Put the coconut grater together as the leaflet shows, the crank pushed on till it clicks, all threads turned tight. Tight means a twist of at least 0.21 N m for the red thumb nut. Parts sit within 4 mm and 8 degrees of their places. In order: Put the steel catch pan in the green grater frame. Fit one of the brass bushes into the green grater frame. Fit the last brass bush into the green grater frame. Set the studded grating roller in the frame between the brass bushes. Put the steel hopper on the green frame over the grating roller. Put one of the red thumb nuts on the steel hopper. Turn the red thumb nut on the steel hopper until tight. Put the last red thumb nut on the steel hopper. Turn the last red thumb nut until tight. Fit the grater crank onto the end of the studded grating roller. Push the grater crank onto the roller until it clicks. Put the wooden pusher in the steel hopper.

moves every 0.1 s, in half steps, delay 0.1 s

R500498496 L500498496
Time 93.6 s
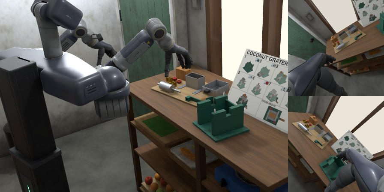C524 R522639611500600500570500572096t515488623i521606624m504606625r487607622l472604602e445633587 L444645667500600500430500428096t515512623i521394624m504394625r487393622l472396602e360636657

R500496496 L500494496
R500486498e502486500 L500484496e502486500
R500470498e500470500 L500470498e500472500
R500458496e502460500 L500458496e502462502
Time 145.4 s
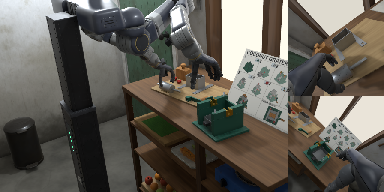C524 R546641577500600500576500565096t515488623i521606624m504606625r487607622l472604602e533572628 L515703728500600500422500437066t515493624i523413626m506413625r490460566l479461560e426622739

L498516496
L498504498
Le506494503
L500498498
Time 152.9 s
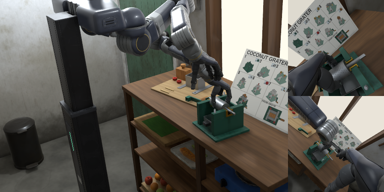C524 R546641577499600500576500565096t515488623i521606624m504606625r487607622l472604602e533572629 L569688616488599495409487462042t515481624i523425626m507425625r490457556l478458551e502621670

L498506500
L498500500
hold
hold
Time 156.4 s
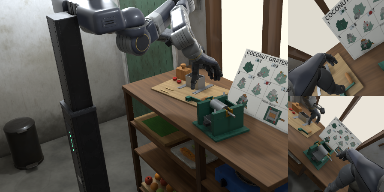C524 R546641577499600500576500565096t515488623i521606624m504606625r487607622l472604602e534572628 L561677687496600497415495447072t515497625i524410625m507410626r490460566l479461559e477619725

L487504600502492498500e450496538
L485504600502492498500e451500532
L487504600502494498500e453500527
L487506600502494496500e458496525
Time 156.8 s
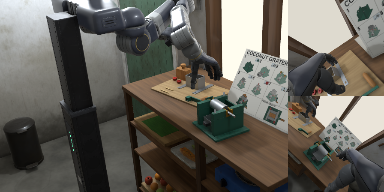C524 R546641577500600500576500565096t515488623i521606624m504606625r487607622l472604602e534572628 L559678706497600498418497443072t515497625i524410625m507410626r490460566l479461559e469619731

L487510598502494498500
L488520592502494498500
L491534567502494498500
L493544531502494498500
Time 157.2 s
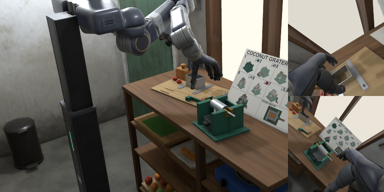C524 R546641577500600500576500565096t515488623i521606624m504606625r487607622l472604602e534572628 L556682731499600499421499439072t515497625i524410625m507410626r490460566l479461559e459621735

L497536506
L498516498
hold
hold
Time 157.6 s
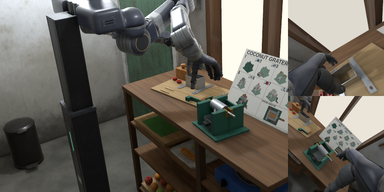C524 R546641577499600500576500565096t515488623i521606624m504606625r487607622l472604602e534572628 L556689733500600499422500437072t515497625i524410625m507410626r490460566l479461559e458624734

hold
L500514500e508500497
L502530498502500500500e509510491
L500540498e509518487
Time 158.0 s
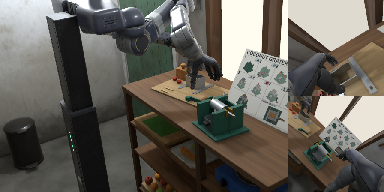C524 R546641577500600500576500565096t515488623i521606624m504606625r487607622l472604602e534572628 L556691733500600500422500437072t515497625i524410625m507410626r490460566l479461559e459623734

L500542498e507516487
L498532498
L498520498
L498510498
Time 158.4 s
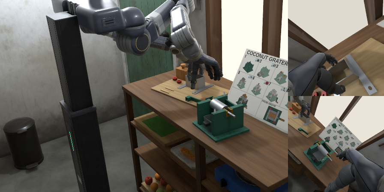C524 R546641577500600500576500565096t515488623i521606624m504606625r487607622l472604602e534572628 L556699733500600500422500437072t515497625i524410625m507410626r490460566l479461559e460627732

hold
hold
Lt500497500i500505500m500504500
Lt500489500i500513500m500512500
Lt500489500i500513500m500512500
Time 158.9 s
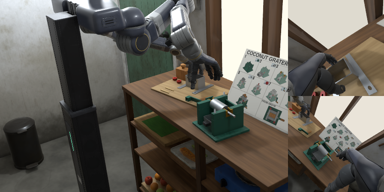C524 R546641577499600500576500565096t515488623i521606624m504606625r487607622l472604602e534572628 L556700733500600500422500437068t515495625i524413625m507412626r490460566l479461559e460628731

Lt500490500i500505500m500511500
Lt500501500m500500499
Lt500492500i500504500m499503499r500500499l500500499
Lt501483498i499508499m499507498r500500497l500500497
Lt501477497i499511499m499510498
Lr500500497
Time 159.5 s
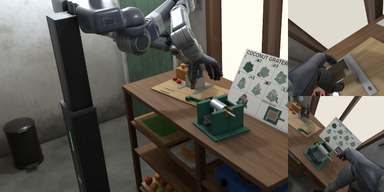C524 R546641577500600500576500565096t515488623i521606624m504606625r487607622l472604602e534572628 L556700733500600500422500437054t515488625i524420625m506420625r490460564l479461557e460628731

Lt502478496i499513498m500512497r500500497l501499498
Ll501499498
Lr500500497l501499498
Lm500511498r500500497l500500498
hold
Lt501477497r500499497l500500498
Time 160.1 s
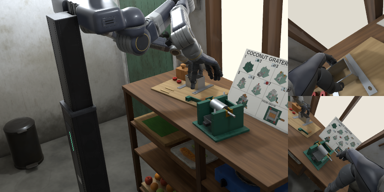C524 R546641577499600500576500565096t515488623i521606624m504606625r487607622l472604602e534572628 L556700733500600500422500437053t515488624i524421625m506421625r490460559l479460553e460628731

hold
L500498496
Lr500499499l500499499
hold
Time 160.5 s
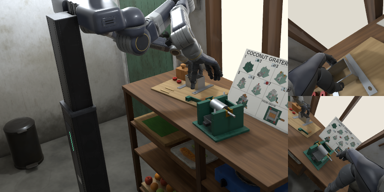C524 R546641577500600500576500565096t515488623i521606624m504606625r487607622l472604602e534572628 L556700733500600500422500437053t515488624i524421625m506421625r490459557l479459552e460628731

hold
L498474498r499499499
L498448496
L501420488500504498500e500464520
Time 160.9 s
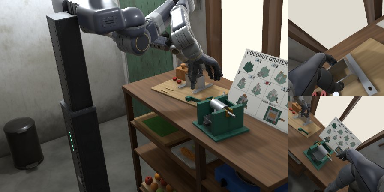C524 R546641577499600500576501565096t515488623i521606624m504606625r487607622l472604602e534572628 L556697732500600500422500437053t515488625i524421625m507421625r490458556l478459551e460627731

L501406472500506500500e504458520
L504412445500506500500e517466508
L507434419500506500500e528476497
L509456404500506500500e539486488
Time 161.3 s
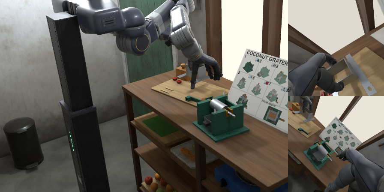C524 R546641577500600500576500565096t515488623i521606624m504606625r487607622l472604602e534572628 L557679724501600500420501440053t515488625i524421625m507421625r490458556l478458551e460620735

L511468400500506500500e548492479
L511476396498506500500e549496474
L511476396498506500500e551496470
L509476396500506500500e556494464
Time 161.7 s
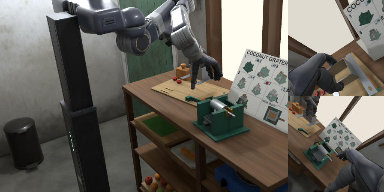C524 R546641577499600500576501565096t515488623i521606624m504606625r487607622l472604602e534572628 L560673699501600500417500445053t515488625i524421625m507421625r490458556l478458551e472618729

L509476396500506500500e556492460
L511476396498506500500e557490455
L511476398498506500500e557490451
L509476398500506500500e554492446
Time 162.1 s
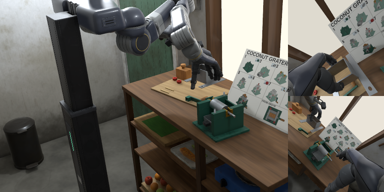C524 R546641577499600500576501565096t515488623i521606624m504606625r487607622l472604602e534572628 L563668676500600499414500449053t515488625i524421625m507421625r490458556l478458551e484616720

L509476398500506500500e554488440
L509476398500506500500e551486436
L509476398500506500500e547488432
L509474398498508500500e542488429
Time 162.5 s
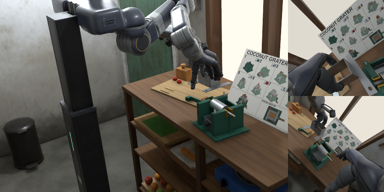C524 R546641577499600500576501565096t515488623i521606624m504606625r487607622l472604602e534572628 L566664653500600499412500453053t515488625i524421625m507421625r490458556l478458551e496613705

L509474400498506500500e538486425
L509476400500506498500e535484420
L509478400500506498500e531482416
L509486400500506500500e523486415
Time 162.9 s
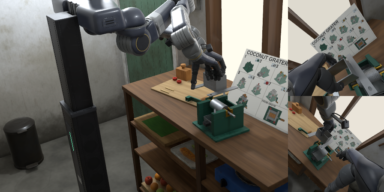C524 R546641577499600500576501565096t515488623i521606624m504606625r487607622l472604602e534572628 L568659630500600499410500457053t515488625i524421625m507421625r490458556l478458551e504610687

L506500409498506500500e515494420
L502522443498506498500e505508451
L500534482500504498500e498516482
L496526500e498512496
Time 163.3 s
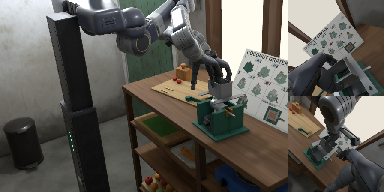C524 R546641576499600500576500565096t515488623i521606624m504606625r487607622l472604602e533572629 L570664616500600499408499461053t515488625i524421625m507421625r490458556l478458551e505611676

L496506504
hold
hold
hold
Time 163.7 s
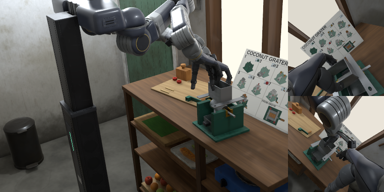C524 R546641577499600500576500565096t515488623i521606624m504606625r487607622l472604602e533572628 L570665617500600499408499461053t515488625i524421625m507421625r490458556l478458551e505611676

hold
L496496502
hold
hold
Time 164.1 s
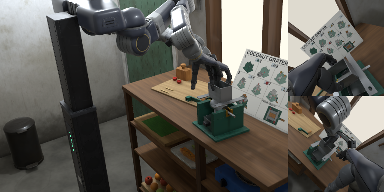C524 R546641577499600500576500565096t515488623i521606624m504606625r487607622l472604602e533572628 L570665617500600499408499461053t515488625i524421625m507421625r490458556l478458551e505611676

L496496502
hold
hold
L496498500
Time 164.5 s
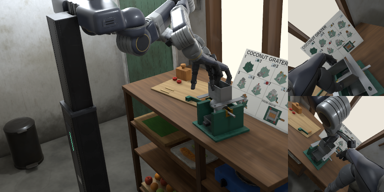C524 R546641577499600500576500565096t515488623i521606624m504606625r487607622l472604602e533572628 L570665617500600499408499461053t515488625i524421625m507421625r490458556l478458551e505611676

L496504500500500502500
L496506500502498502500
L496506500
L496508500
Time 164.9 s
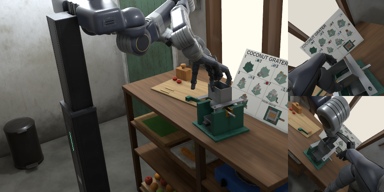C524 R546641577499600500576500565096t515488623i521606624m504606625r487607622l472604602e533572628 L570667617499600500408499460053t515488625i524421625m507421625r490458556l478458551e505612675

L496508500
L496506500
L496506502t503477497r500499500
L496508502
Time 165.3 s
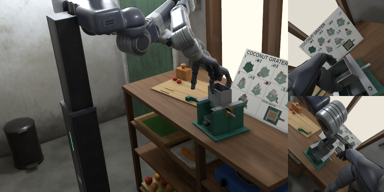C524 R546641577499600500576500565096t515488623i521606624m504606625r487607622l472604602e533572628 L570669617499600500408499460053t515488625i524421625m507421625r490458556l478458551e505613675

L496508500
L496506500
L496506500
L498504500
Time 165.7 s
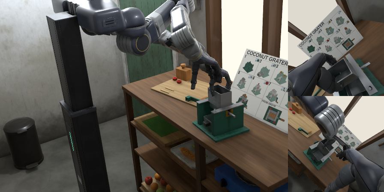C524 R546641577499600500576500565096t515488623i521606624m504606625r487607622l472604602e533572628 L569672617499600499408499460053t516489625i524421625m507421625r490457556l478458551e504615674

L496502502500500502500
L496496502500500500500
Lt501476496
hold
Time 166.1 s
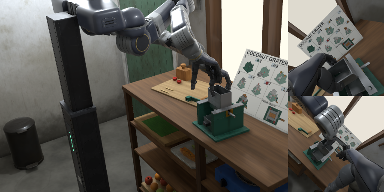C524 R546641577499600500576500565096t515488623i521606624m504606625r487607622l472604602e533572628 L569672617499600500408499460053t516489625i524421625m507421625r490457556l478458551e504615674

hold
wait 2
L498498500500500502500t500487499i499506500m500506499
Lt500499500i500501500m500501500
Lt500501500i500499500m500499500
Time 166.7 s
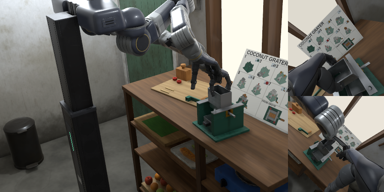C524 R546641577499600500576500565096t515488623i521606624m504606625r487607622l472604602e533572629 L569672617499600500408499460055t516490625i524420625m507420625r490457556l478458551e504615674

Lt500502500i500497500m500497500
Lt500503500i500496500m500496500
Lt500503500i500495500m500495500r500501502l500501501
Lt500502500r500502503l500501503
Lt499500500r500503505l500501503
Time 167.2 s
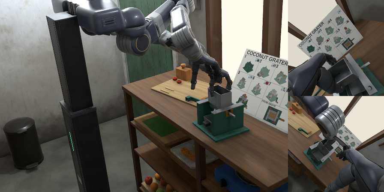C524 R546641577499600500576500565096t515488623i521606624m504606625r487607622l472604602e533572628 L569672617498600500408499460063t516493625i524416625m507416625r490458557l478459552e504615674

Lr500501506l501502506
L496500502t500499500l500500503
Lr500500504l500500503
Ll500500502
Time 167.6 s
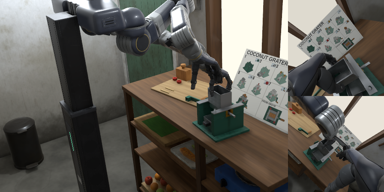C524 R546641577499600500576500565096t515488623i521606624m504606625r487607622l472604602e533572628 L569672617498600500408498460064t515493625i524415625m507415625r490459563l478460557e504615674

Lr500500502l501500502
L498486500r500500501
L498462500l501500501
L495440509500496500500t500494500i500508500m500508500
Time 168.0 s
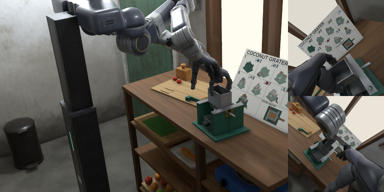C524 R546641577499600500576500565096t515488623i521606624m504606625r487607622l472604602e533572628 L570668617498600500408499460064t515493625i524415625m507415625r490460566l479460559e505613674

L489426527500484500500t500489500i500512500m500512500
L482440552500474500500e503476530
L477484579500470500500t500492500i500505500e494496553
L473520598500470500500t500497500i500502500e485516566
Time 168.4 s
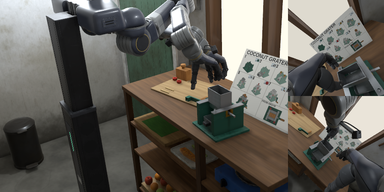C524 R546641577499600500576500565096t515488623i521606624m504606625r487607622l472604602e533572628 L567657625499600500415499448043t515483625i524426625m507426625r490460566l479461559e505609678

L471534602500468500500t500501500
L471534600500468500500t500496499i500503500m500503499r500500499
L471534598500468500500t500498500i500500501m499500500r500500501
L471534598500468500500i500499500r500500501e470522558
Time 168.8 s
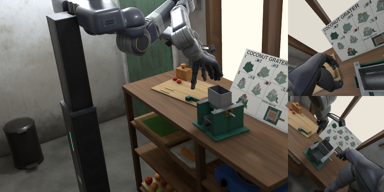C524 R546641577499600500576500565096t515488623i521606624m504606625r487607622l472604602e534572628 L561666650499600499432499426037t515479624i524428626m506428625r490460566l479461559e499617696

L471534600502468500500i500499500e468518556
L473532600502468500500e463522550
L473532600500466500500m501500500e461524547
L471534600500466500500r500500499e459524545
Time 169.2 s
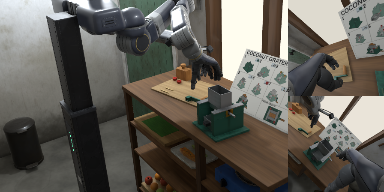C524 R546641577499600500576500565096t515488623i521606624m504606625r487607622l472604602e534572628 L556672670500600499450499413038t515480625i524427626m506427625r490460567l479461560e493620706

L471534598500468500500e459520543
L473532598500468500500e460516539
L473532600502468500500e461516532
L473534600502468502500e459516529
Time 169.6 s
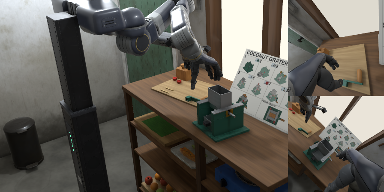C524 R546641577499600500576500565096t515488623i521606624m504606625r487607622l472604602e534572628 L550680692500600499474499403038t515480625i524427626m507427625r490460566l479461560e483625716

L471534598500468502500e461514527
L471532598500468500500e464512524
L473532598502468500500e468510520
L473532598502468500500e472510515
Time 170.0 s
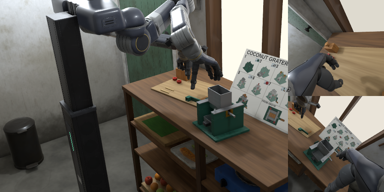C524 R546641577499600500576500565096t515488623i521606624m504606625r487607622l472604602e534572628 L544688714500600499498499400038t515480625i524427626m507427625r490460566l479461560e474628722

L473532598500468500500e475508511
L473534598500468500500e483506508
L473534598502468500500e489504505
L474530589502470500500e496502500
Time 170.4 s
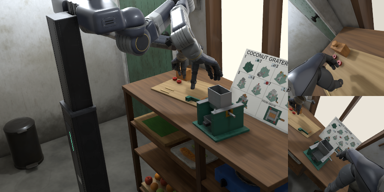C524 R546641577499600500576500565096t515488623i521606624m504606625r487607622l472604602e534572628 L537697739500600499526499403038t515480625i524427626m507427625r490460566l479461560e468630725

L478524575502474500500
L486516552502484500500
L493506523500494500500
L496498502500498500500
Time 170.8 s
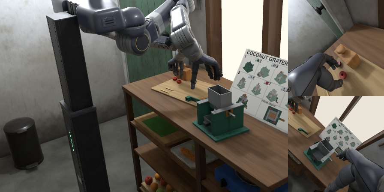C524 R546641577500600500576500565096t515488623i521606624m504606625r487607622l472604602e534572628 L534701751500600499539499408038t515479625i524427626m507427625r490460566l479461560e468630725

hold
hold
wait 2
L500500498
hold
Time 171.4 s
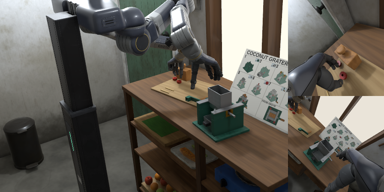C524 R546641577499600500576500565096t515488623i521606624m504606625r487607622l472604602e534572628 L534701751500600499539500408038t515479625i524427626m507427625r490460566l479461560e468630725

L500498498
hold
hold
L498512498
L498526498502500498500
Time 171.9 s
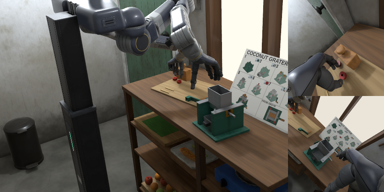C524 R546641577499600500576500565096t515488623i521606624m504606625r487607622l472604602e534572628 L534701751500600499539500408038t515479625i524427626m507427625r490460566l479461560e468630725

L498532498
L496532498
L498526498
L498518498
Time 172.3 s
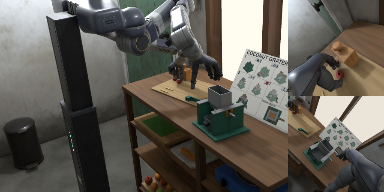C524 R546641577500600500576500565096t515488623i521606624m504606625r487607622l472604602e534572628 L534708751501600500539500408038t515479625i524427626m507427625r490460566l479461560e469633722

L498508498
hold
hold
Lt500494500i500505500m500508500
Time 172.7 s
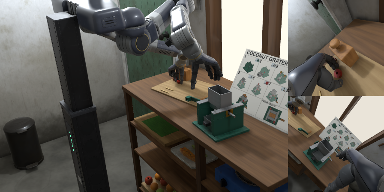C524 R546641577500600500576500565096t515488623i521606624m504606625r487607622l472604602e534572628 L534710751501600500539500408038t515479625i524427626m507427625r490460566l479461560e470634721

Lm500510500
Lt500494500i500506500m500505500
Lt500494500i500506500m500504500
Lt500499500i500503500m500501500
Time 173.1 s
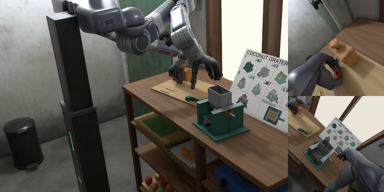C524 R546641577499600500576501565096t515488623i521606624m504606625r487607622l472604602e534572628 L534710751501600500539500408026t516474625i524433626m507434625r490460566l479461560e469634721

Lt500495499m499504499
Lt500491497i499502499m499505498r500500497l500500497
hold
Lt500489497i499505498m500507497r500500497
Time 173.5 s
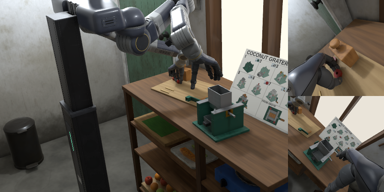C524 R546641577500600500576500565096t515488623i521606624m504606625r487607622l472604602e534572628 L534710751501600500539500408023t516472625i524434626m506435626r490460565l479461559e469634721

Li500506499m500508498r500500497l501499498
Ll501499498
Lr500500497l501499498
Lm500507497r500500497l500500498
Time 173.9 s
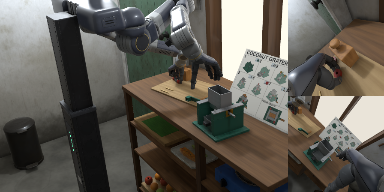C524 R546641577499600500576500565096t515488623i521606624m504606625r487607622l472604602e534572628 L534710751501600500539500408022t516472624i524436625m506436626r490460561l479460555e469634721

L500486498500504500500
L500464496500508500500t500489497r500499497l500500498
L504444481500520500500e483480528
L513434456500536502500
